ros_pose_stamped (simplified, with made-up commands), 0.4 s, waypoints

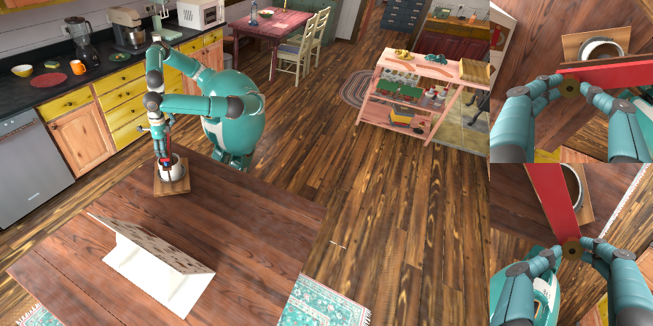R 447 59 1168, 1 1 -100, 68 -74 0, 23, tips 0 -21 145, 12 19 146, -12 19 146. L 546 215 1168, 1 0 -100, -66 -75 0, 23, tips 0 20 145, 12 -19 146, -12 -21 146. Base. Camera 918 1054 1898, -53 -52 -67, -72 70 3
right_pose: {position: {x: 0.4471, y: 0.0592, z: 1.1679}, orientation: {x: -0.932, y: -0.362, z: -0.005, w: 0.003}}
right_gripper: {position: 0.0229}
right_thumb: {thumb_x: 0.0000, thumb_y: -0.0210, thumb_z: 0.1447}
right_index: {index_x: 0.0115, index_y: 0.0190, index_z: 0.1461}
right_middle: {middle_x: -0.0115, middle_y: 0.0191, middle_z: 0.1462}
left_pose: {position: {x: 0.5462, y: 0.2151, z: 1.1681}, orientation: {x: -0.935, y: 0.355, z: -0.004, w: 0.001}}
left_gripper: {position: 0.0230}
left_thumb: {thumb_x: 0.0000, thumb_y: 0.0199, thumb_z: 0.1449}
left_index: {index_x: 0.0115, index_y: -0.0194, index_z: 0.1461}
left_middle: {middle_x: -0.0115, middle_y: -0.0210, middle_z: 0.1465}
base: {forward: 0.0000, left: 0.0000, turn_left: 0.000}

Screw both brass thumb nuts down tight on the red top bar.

right_pose: {position: {x: 0.4472, y: 0.0606, z: 1.1688}, orientation: {x: -0.998, y: 0.069, z: -0.004, w: 0.005}}
right_gripper: {position: 0.0081}
right_thumb: {thumb_x: 0.0000, thumb_y: -0.0004, thumb_z: 0.1361}
right_index: {index_x: 0.0115, index_y: 0.0041, index_z: 0.1411}
right_middle: {middle_x: -0.0115, middle_y: 0.0041, middle_z: 0.1412}
left_pose: {position: {x: 0.5441, y: 0.2180, z: 1.1680}, orientation: {x: -0.700, y: 0.714, z: -0.004, w: -0.001}}
left_gripper: {position: 0.0082}
left_thumb: {thumb_x: 0.0000, thumb_y: 0.0020, thumb_z: 0.1379}
left_index: {index_x: 0.0115, index_y: -0.0068, index_z: 0.1421}
left_middle: {middle_x: -0.0115, middle_y: -0.0053, middle_z: 0.1414}
base: {forward: 0.0000, left: 0.0001, turn_left: 0.000}
